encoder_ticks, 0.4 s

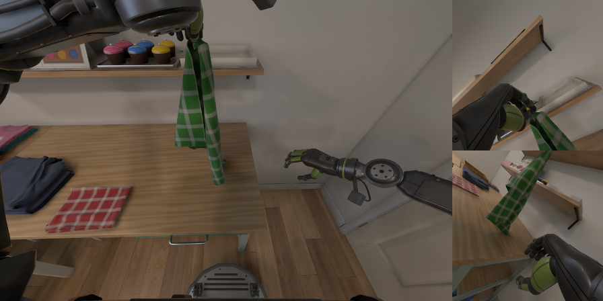R joints 70 86 -89 120 122 -17 -48, 430 -248 990, 28 31 -91, 59 68 42, 48, tips 15 15 124, 21 78 126, 4 78 125, -12 79 122, -27 80 109. L joints 120 26 -75 115 45 -105 80, 487 66 1374, 68 8 -73, -72 -8 -68, 0, tips 17 -46 122, 27 -55 126, 5 -52 124, -12 -48 122, -27 -49 109. Torso joints 462. Base. Head 0 46. Camera 103 -2 1433, 70 0 -72, 0 -100 0
2841,3025,1040,3408,3433,1849,1499,48,15,15,124,21,78,126,4,78,125,-12,79,122,-27,80,109,3419,2346,1191,3353,2555,858,2959,0,17,-46,122,27,-55,126,5,-52,124,-12,-48,122,-27,-49,109,462,0,0,2048,2049,2569

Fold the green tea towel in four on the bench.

2827,3000,1042,3396,3483,1866,1519,46,15,16,124,21,77,126,4,77,125,-12,78,122,-27,80,109,3400,2397,1223,3372,2573,941,2906,0,19,-71,108,20,-36,118,5,-45,121,-12,-48,122,-27,-49,109,462,0,0,2048,2049,2569
